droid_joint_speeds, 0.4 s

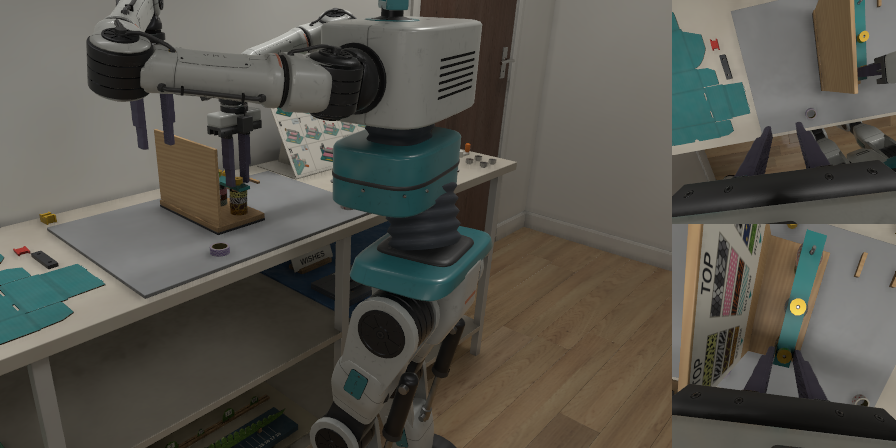R joints 99 8 -108 84 -79 74 79, 463 3 915, 0 0 -100, -11 -99 0, 34. L joints 100 53 -81 104 100 -105 -143, 441 261 1067, 0 0 -100, -26 -97 0, 44. Torso joints 386. Base. Camera -456 1039 1359, 49 -79 -38, -85 -53 2

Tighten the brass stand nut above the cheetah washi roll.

[-0.08, 0.02, 0.11, -0.01, -0.09, 0.09, -1.93, 0.73, 0.00, 0.00, 0.00, 0.00, 0.00, 0.00, 0.00, 0.66, 0.000, 0.000, 0.000, 0.000]
